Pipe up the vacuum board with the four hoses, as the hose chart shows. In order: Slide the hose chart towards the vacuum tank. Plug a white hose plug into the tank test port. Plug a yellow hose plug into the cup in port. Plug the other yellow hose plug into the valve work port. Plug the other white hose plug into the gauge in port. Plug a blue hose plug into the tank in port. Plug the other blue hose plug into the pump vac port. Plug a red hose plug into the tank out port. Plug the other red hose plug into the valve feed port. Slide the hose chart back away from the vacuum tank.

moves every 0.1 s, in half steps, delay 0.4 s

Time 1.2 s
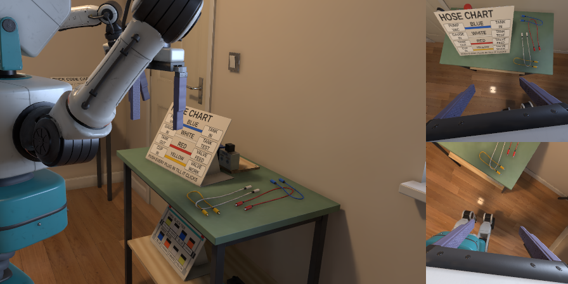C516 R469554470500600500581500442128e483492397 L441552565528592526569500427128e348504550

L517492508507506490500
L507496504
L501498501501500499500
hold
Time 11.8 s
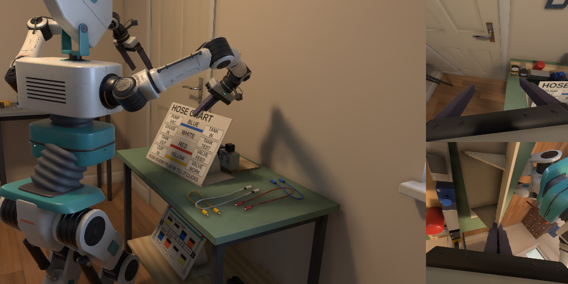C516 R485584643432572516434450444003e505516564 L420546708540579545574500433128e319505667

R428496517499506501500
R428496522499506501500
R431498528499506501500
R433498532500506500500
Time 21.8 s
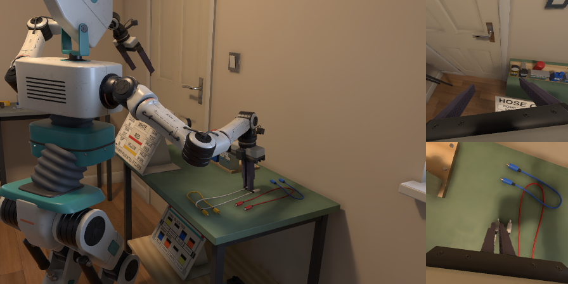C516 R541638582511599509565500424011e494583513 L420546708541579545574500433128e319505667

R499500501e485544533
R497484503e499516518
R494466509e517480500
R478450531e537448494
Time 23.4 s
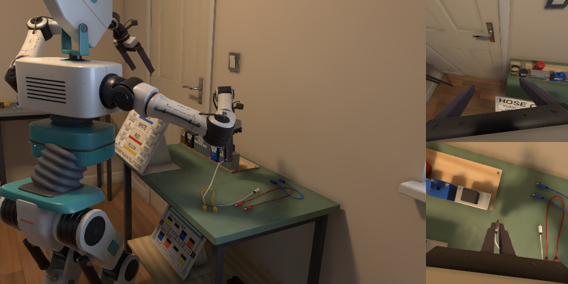C516 R519621614511599507561499421011e509575539 L420546708540579545575500433128e319505667

R439504594501504499500e494488595
R441508593501504501500e490482593
R442512594501504501500e483482592
R443516596503504500500e470494591
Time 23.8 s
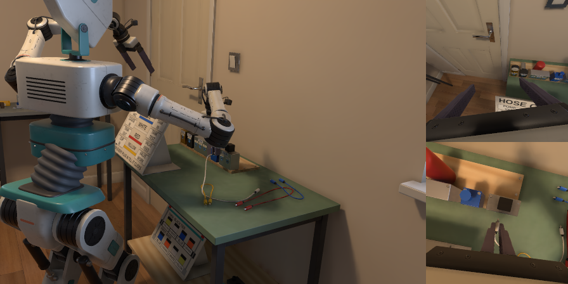C516 R508621631510599507558499419011e509578556 L420546708540579545575500433128e319505667

R446520590503504500500
R453524574
R465526556503502500500
R482522530
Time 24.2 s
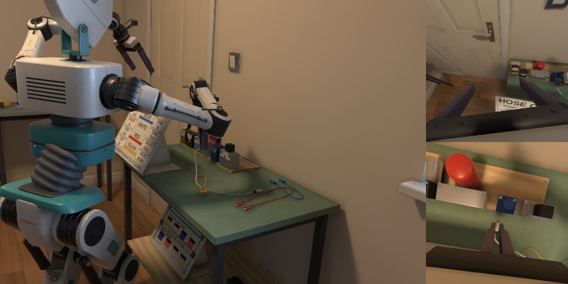C516 R495623652511599506555499417011e507575578 L420547708540580545575500433128e319505667

R495514511
R500508503
hold
hold
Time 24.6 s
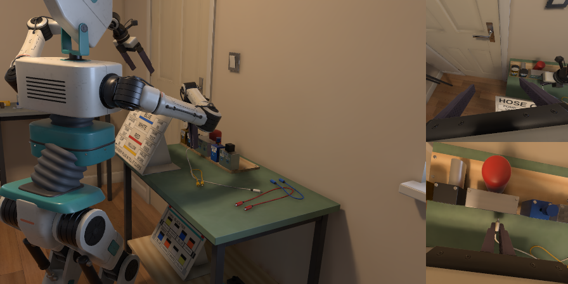C516 R485628669511599506553499415011e498577595 L420547708540579545574500433128e319505667

R499498507
R499496513499502501500
R499496516
R502498516500502500500
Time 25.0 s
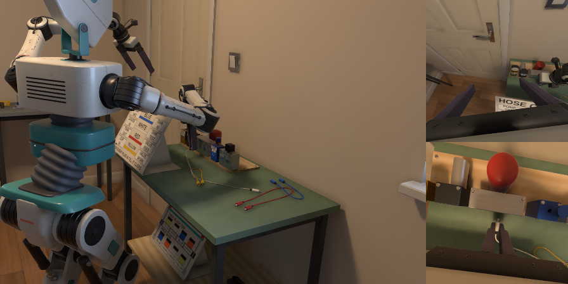C516 R484630670511599507553500415011e498577595 L420546708540579545574500433128e319505667

R507498513501502499500
R510498510
R514500508
R516500510
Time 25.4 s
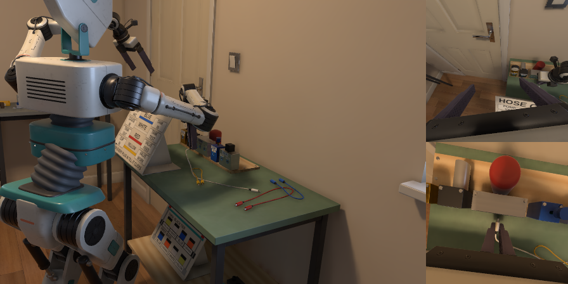C516 R484629672510599506553500415011e496576597 L420546708540579545574500433128e319505667

R517500511
R520498514
R524496515
R526498517
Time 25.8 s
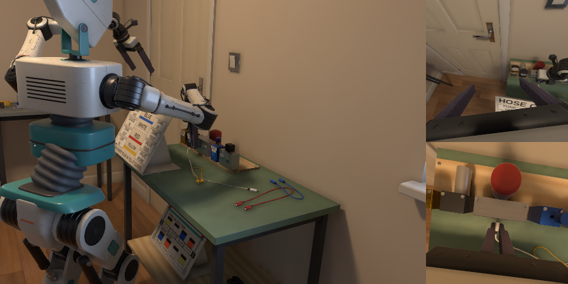C516 R487629675511599506552500414011e495575599 L420546708540579545574500433128e319505667

hold
R519498512
hold
hold
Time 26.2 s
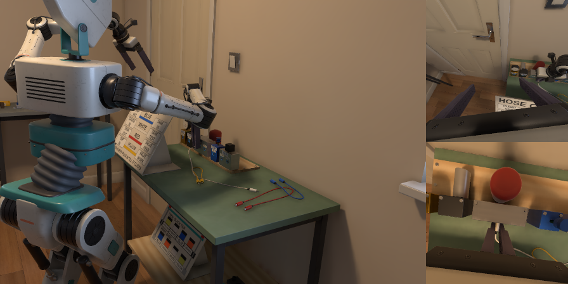C516 R489629676509600504552499415011e495574600 L420546708541579545574500433128e319505667

R507498507
R499498501
R497498500
hold
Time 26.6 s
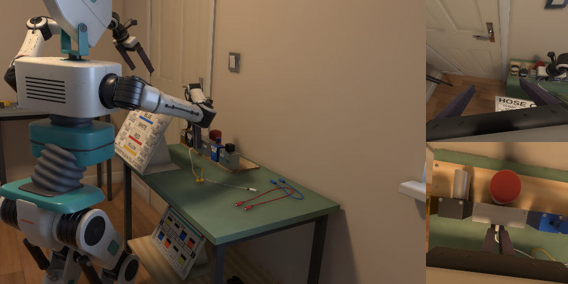C516 R489629676508600504552499415011e495574600 L420546708541579545574500433128e319505667

R497496500
hold
R500500500
hold
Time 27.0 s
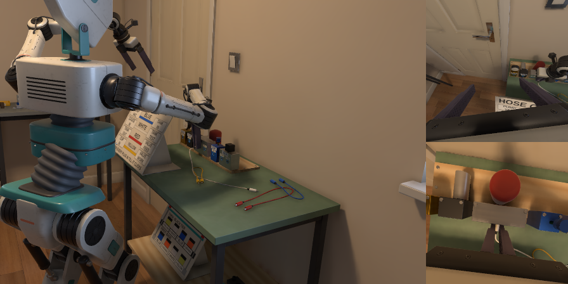C516 R489629676511599506552500414011e496575599 L420547708540580545574500433128e319505667

hold
hold
R499500499500500500516
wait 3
R500498500
R500484497500504500500
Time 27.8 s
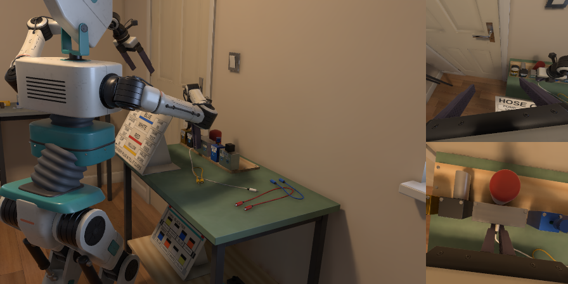C516 R489629676511599506552500414011e496575599 L420546708540579545574500433128e319505667

R498464487500510500500
R501456459500530500500
R505460429500554500500e538476456
R509476408500566500500e550462437
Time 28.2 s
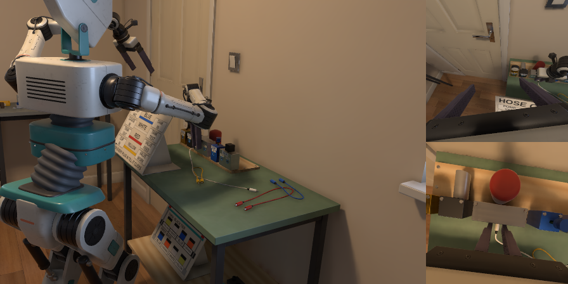C516 R489629676511599506552500414027e496574599 L420546708540579545574500433128e319505667

R510488398499570501500e550456429
R510496395497570503500e541466426
R511498394497570503500e531484425
R511502394499570501500e526494419
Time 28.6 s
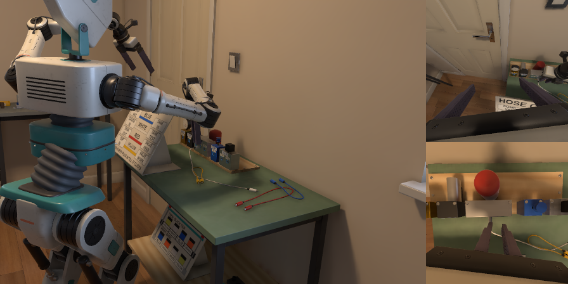C516 R489620665513599504525501403027e503569590 L420546708541579545574500433128e319505667

R513502395499568501500
R513502395499568501500
R513502395499568501500
R513502395499568501500
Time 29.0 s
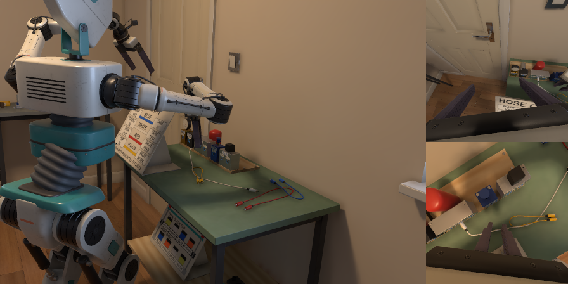C516 R491619642512599497473501404027e511565572 L420546708541579545574500433128e319505667

R513500395499568501500
R514500397499568501500
R514498397499566501500
R511498408497558500500
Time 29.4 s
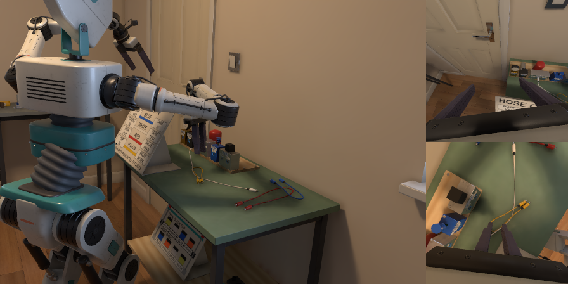C516 R494619622510599493433501425027e513562557 L420546708541579545574500433128e319505667

R509498425497548500500
R505500452499534501500
R504500473499518501500
R503500489
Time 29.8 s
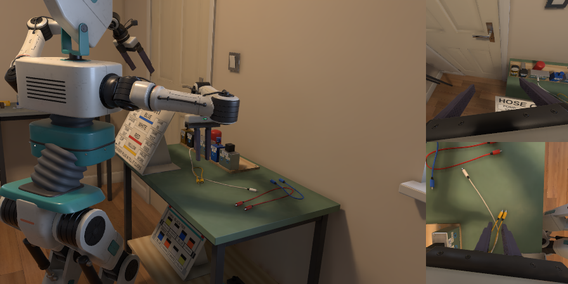C516 R497619596504599489404501473027e510551528 L420546708541579545574500433128e319505667

R500500497500502500500
hold
hold
R504514499
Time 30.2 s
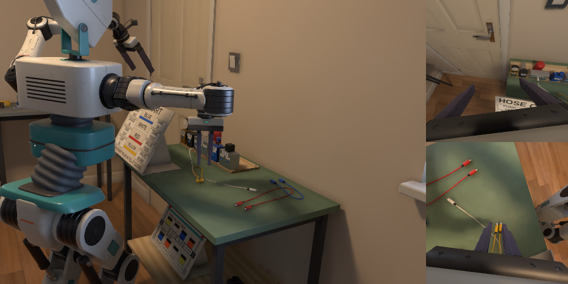C516 R498619587501599488400500495027e507546521 L420546708541579545574500433128e319505667

R507532496497498500500
R510554493
R510570493
R508568494499500499500
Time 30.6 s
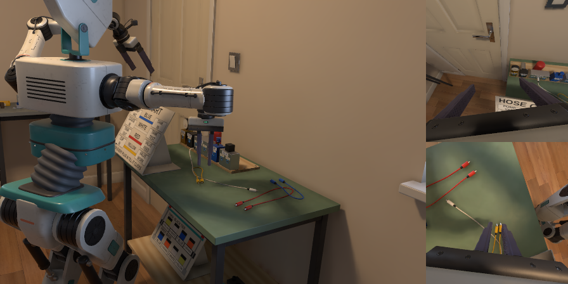C516 R498619587501599488400500495027e506546521 L420546708540579545574500433128e319505667

R506556497
R503536500500498500500
R500518500
R494506500
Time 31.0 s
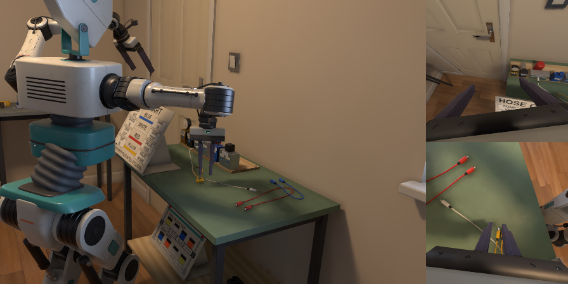C516 R500632585501599486400500495027e507548522 L420546708540579545574500433128e319505667

R489502500
R486500503
R485500504
R485498504
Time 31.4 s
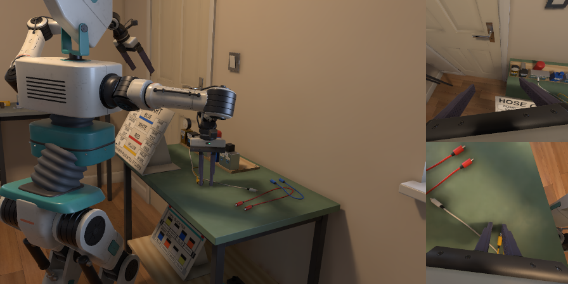C516 R501639585501599486400500494027e508549524 L420546708540579545574500433128e319505667

R483498503
R489500503
hold
hold
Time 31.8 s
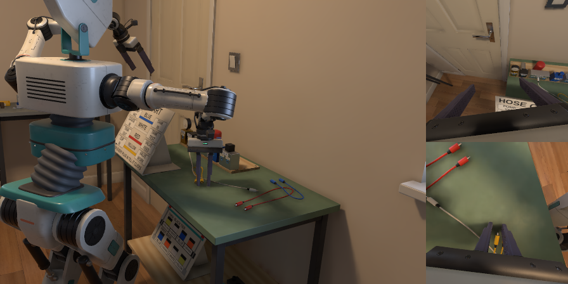C516 R497639586501599486400500494027e508550525 L420546708540579545574500433128e319505667

hold
R504500501500504500492
R507500504500508500500
R506500514
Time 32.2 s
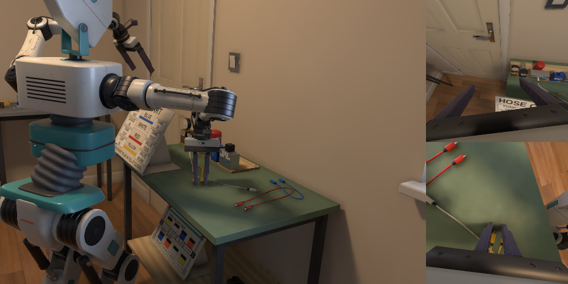C516 R496639586501599486400500494027e509550525 L420546708540579545574500433128e319505667

R500500525
R499502533
R498502534
R499502530
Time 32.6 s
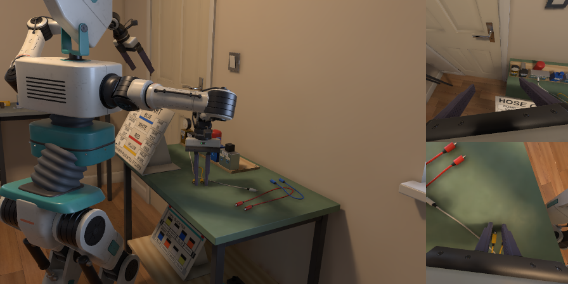C516 R497639587500599486400500497019e509551526 L420546708540579545574500433128e319505667

R500502520
R500502514501500499481
R500502506500500500500
hold
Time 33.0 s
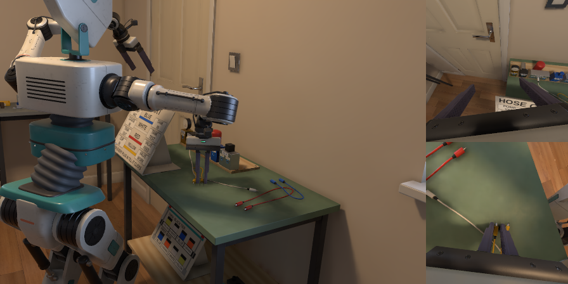C516 R496639593500599485400500497019e511556532 L420546708540579545574500433128e319505667

hold
hold
hold
hold
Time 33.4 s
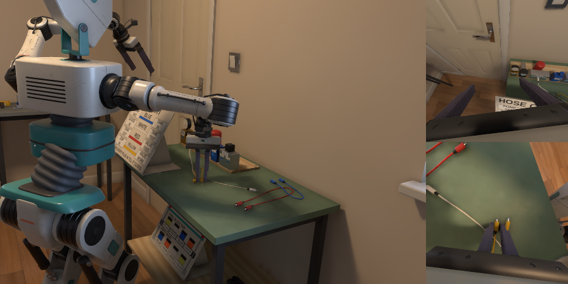C516 R496639595501599485400500497019e511557533 L420546708541579545574500433128e319505667

hold
hold
R501484504500494500500
R502464513501484501500
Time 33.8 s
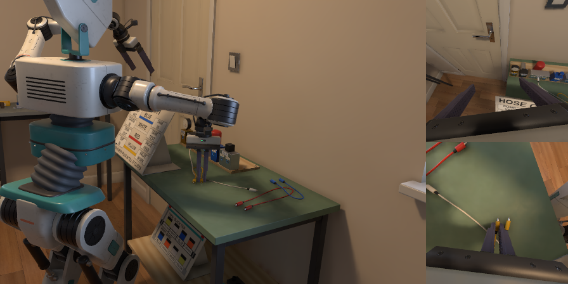C516 R496639596500599485400500497011e511557533 L420546708540579545574500433128e319505667

R506450531501460501500
R508448549500438500500
R508456561500426500500
R508466566500422500500
R509476568500420500500
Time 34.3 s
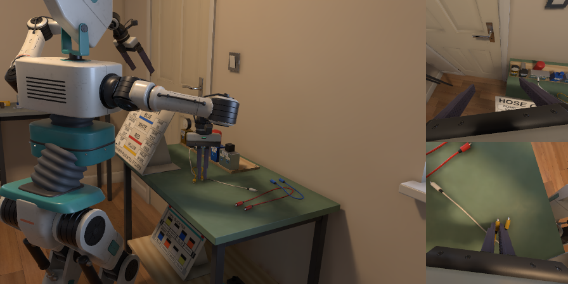C516 R497635597501599486400500492011e511557534 L420546708540579545574500433128e319505667

R508482569501420501500e504508554
R507490571503420500500
R505494572503420500500
R504498571500420500500
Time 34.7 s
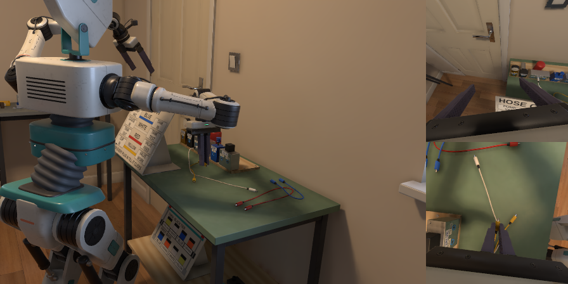C516 R499625611508599489423499436011e513562548 L420546708540579545574500433128e319505667

R502504572500418500500
R502510572501418499500
R502516569503422500500
R499520561501432501500
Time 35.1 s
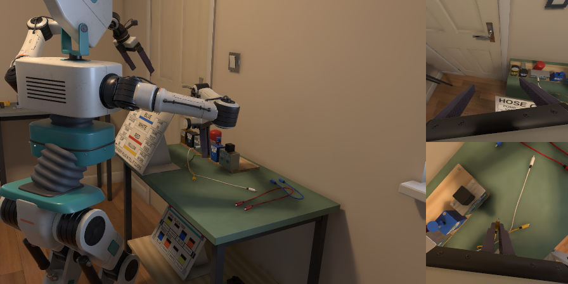C516 R500623625512599495467500406011e513563556 L420546708540579545574500433128e319505667

R498524548500446500500
R498522528501468499500
R500514511501486499500
R500508503
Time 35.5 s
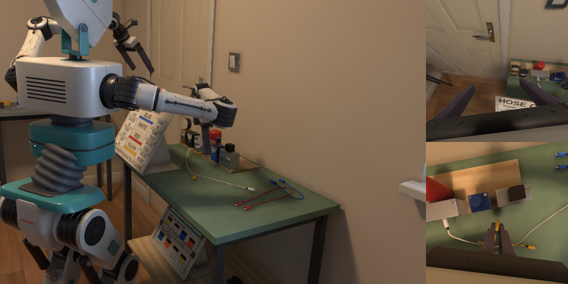C516 R500625641512599503527500404011e512565567 L420546708540579545574500433128e319505667

hold
hold
hold
R503498500
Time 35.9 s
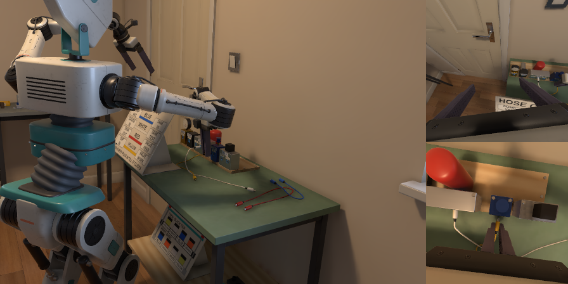C516 R500629648511599506552499414011e511567571 L420546708540579545574500433128e319505667

R507498501
R511500505501500501500
R516500510
R519500510
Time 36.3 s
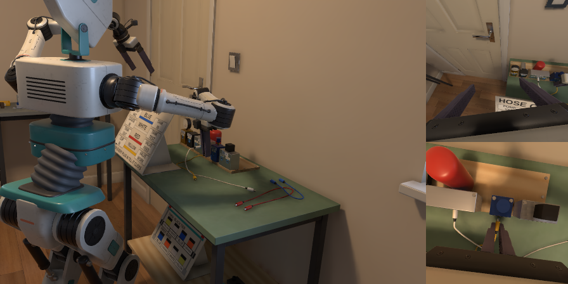C516 R500629648511599506552499415011e511567571 L420546708540579545574500433128e319505667

R520500511
R521500512
R523500514
R521502512
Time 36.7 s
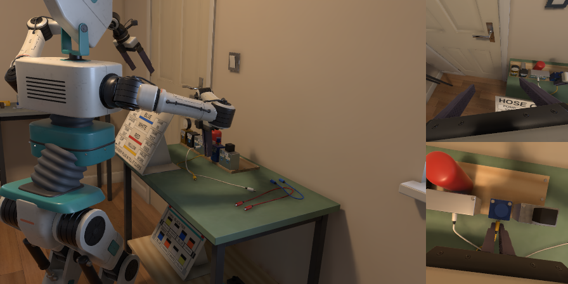C516 R502629649510599506552500415011e511567571 L420546708540579545574500433128e319505667

hold
hold
R506500503
R499500499
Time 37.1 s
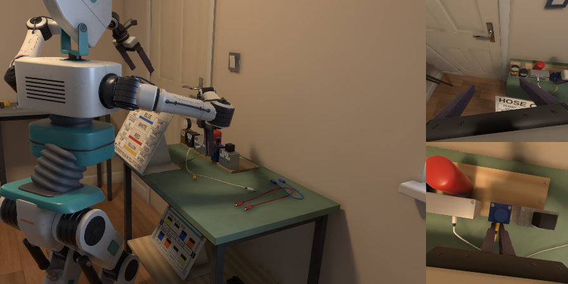C516 R504629650508600505552500415011e510567573 L420546708541579545574500433128e319505667

R497500497
hold
hold
R497500497500500500517
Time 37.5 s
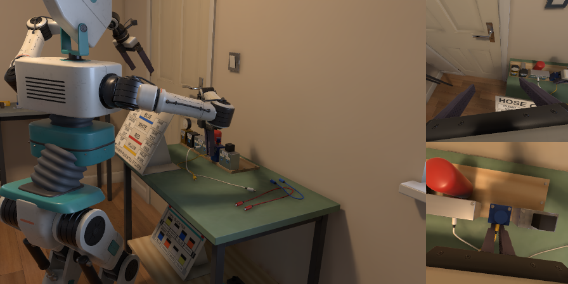C516 R504629650510599506552500415011e511567572 L420546708541579545574500433128e319505667

hold
hold
hold
hold
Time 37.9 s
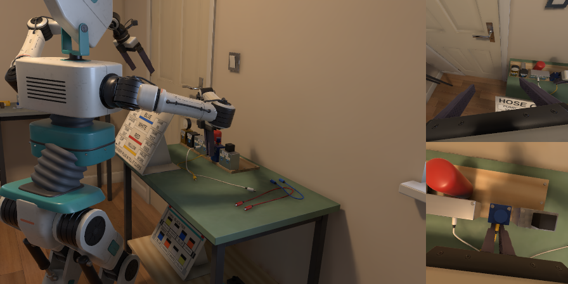C516 R504629650511599507552501415011e511567571 L420546708540580545574500433128e319505667

hold
R499490499499506501500
R496472496499512501500
R488466483500532500500
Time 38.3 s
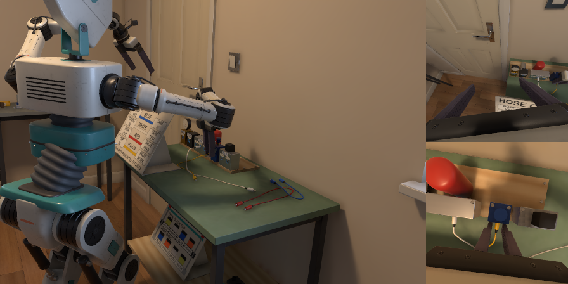C516 R504629650511599507552501415028e511567571 L420546708540579545574500433128e319505667

R478470462500562500500
R475482445500580500500
R476494432497584500500
R478502425499584501500
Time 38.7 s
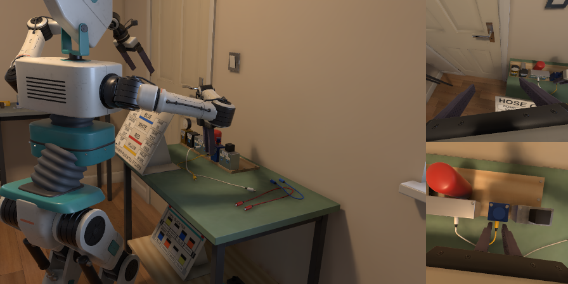C516 R502625648511599505541501409028e511566571 L420546708540579545574500433128e319505667

R479506421499584501500
R482506418499584501500
R483506417499582501500
R482508415499582501500
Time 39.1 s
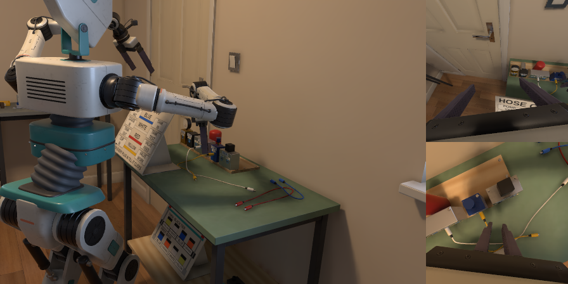C516 R497622634512599498480501402028e512566564 L420546708541580545574500433128e319505667

R483508414499582501500
R483506420499574501500
R486504434500562500500
R491504452500546500500
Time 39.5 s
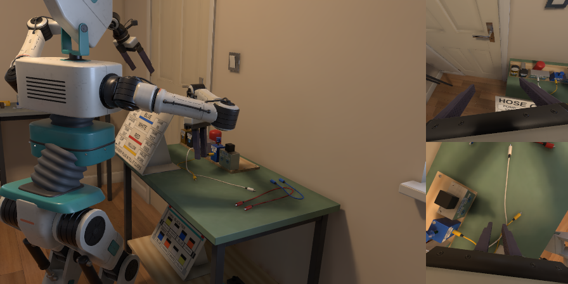C516 R493624616508599492426500433028e513564551 L420546708541579545574500433128e319505667

R495502470499528501500
R498500487499512501500
R500500497
hold
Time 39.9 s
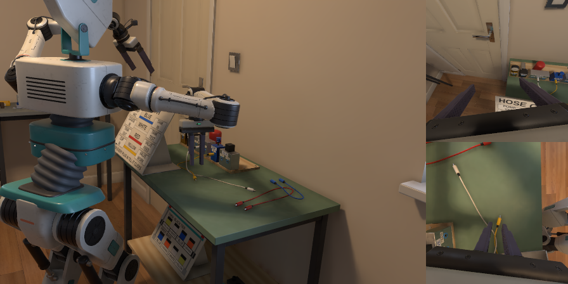C516 R491625602504599489404501471028e512559539 L420546708541579545574500433128e319505667

hold
R499510504499500499500
R496522507497500500500
R497538509497498500500
R499548510499498499500
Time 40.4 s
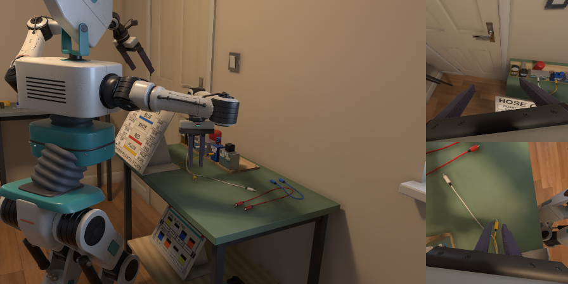C516 R490625599502599489402500479028e512557535 L420546708540579545574500433128e319505667

R497546506499498499500
R497540503
R500526503
R500514500e501494501
